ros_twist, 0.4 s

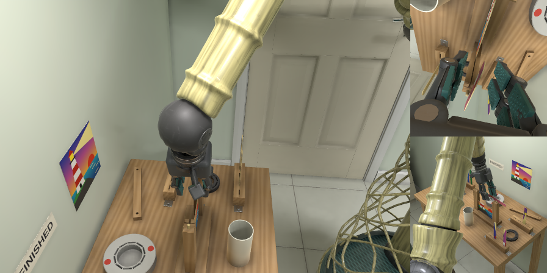R 782 -151 181, -17 -33 -93, 89 -46 1, 44. Base. Camera 952 330 691, -30 -74 -60, -93 38 0

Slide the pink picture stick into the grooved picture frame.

twist: {linear: {x: -0.025, y: -0.049, z: 0.020}, angular: {x: 0.62, y: -0.32, z: 0.00}}
gripper: {position: 0.044}
cmd_vel: {linear: {x: 0.000, y: 0.000}, angular: {z: 0.000}}
